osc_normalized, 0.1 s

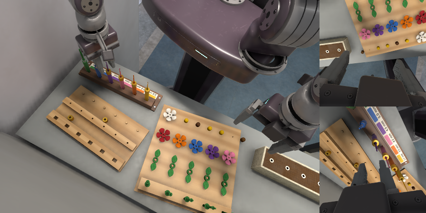R 334 -134 185, 0 6 -100, -99 12 1, 28. L 208 311 247, 0 1 -100, 0 -100 -1, 94. Base. Camera 499 199 663, -36 -23 -91, -70 71 10

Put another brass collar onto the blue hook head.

[0.066, 0.065, -0.102, 0.005, -0.002, 0.298, 0.40, 0.000, 0.005, -0.001, 0.000, 0.000, 0.000, -1.00, 0.000, 0.000, 0.000]
